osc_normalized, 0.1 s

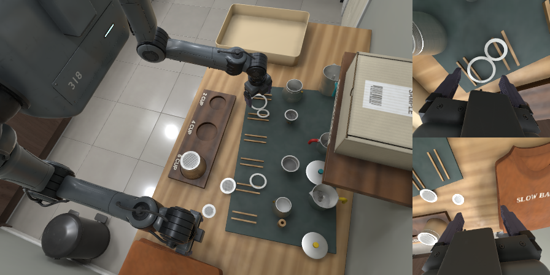R 312 -242 166, 0 0 -100, 1 -100 0, 86. L 358 364 59, 6 8 -100, -59 -80 -10, 89. Base. Camera 474 -265 970, -26 38 -89, 93 34 -13

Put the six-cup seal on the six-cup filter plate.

[0.000, 0.000, 0.000, 0.000, 0.000, 0.000, -0.83, 0.002, 0.003, -0.037, 0.000, 0.000, 0.000, -0.90, 0.000, 0.000, 0.000]
